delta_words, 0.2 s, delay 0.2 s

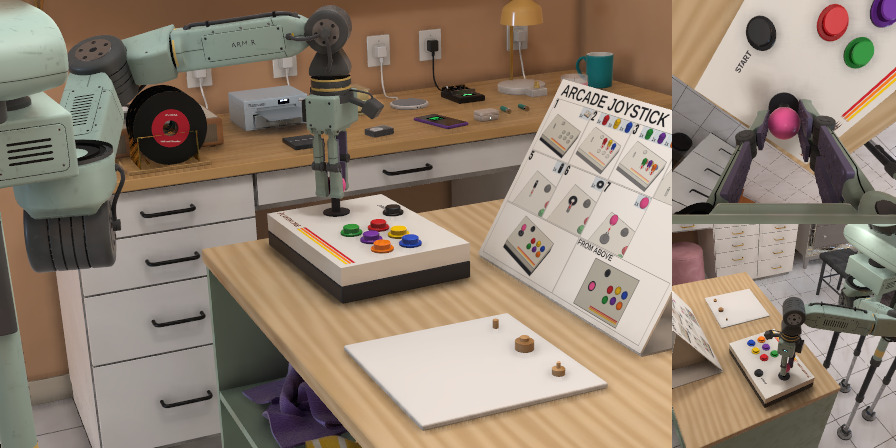R -24 492 1737, 0 100 0, -45 0 -89, 32. Base. Camera 602, -1 31 95, 100 5 0

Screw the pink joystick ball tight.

R cw 11 close 30 B500500500
